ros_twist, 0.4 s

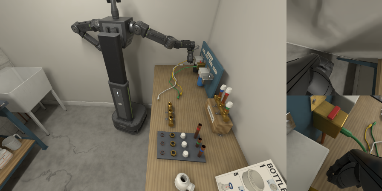R 343 -706 988, 49 -9 -87, -87 -15 -48, 0, tips 13 36 104, 21 42 105, 4 41 105, -8 34 51, -18 34 46. L 164 166 1020, -7 -96 -28, -46 -22 86, 81, tips 13 10 103, 18 -89 104, 3 -90 105, -11 -90 102, -24 -88 86. Base. Camera -1110 -741 1723, 68 31 -66, 37 -93 -5

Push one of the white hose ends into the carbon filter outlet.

right_twist: {linear: {x: -0.036, y: 0.052, z: 0.002}, angular: {x: 0.13, y: -0.33, z: 0.20}}
right_gripper: {position: 0.026}
right_thumb: {thumb_x: 0.000, thumb_y: -0.051, thumb_z: 0.002}
right_index: {index_x: 0.002, index_y: 0.044, index_z: 0.001}
right_middle: {middle_x: 0.003, middle_y: 0.050, middle_z: 0.002}
right_ring: {ring_x: 0.000, ring_y: 0.000, ring_z: 0.009}
right_little: {little_x: -0.001, little_y: 0.000, little_z: 0.006}
left_twist: {linear: {x: 0.001, y: 0.000, z: 0.000}, angular: {x: 0.00, y: 0.00, z: 0.00}}
left_gripper: {position: 0.081}
left_thumb: {thumb_x: 0.000, thumb_y: 0.000, thumb_z: 0.000}
left_index: {index_x: 0.000, index_y: 0.000, index_z: 0.000}
left_middle: {middle_x: 0.000, middle_y: 0.000, middle_z: 0.000}
left_ring: {ring_x: 0.000, ring_y: 0.000, ring_z: 0.000}
left_little: {little_x: 0.000, little_y: 0.000, little_z: 0.000}
cmd_vel: {linear: {x: 0.000, y: 0.000}, angular: {z: 0.000}}
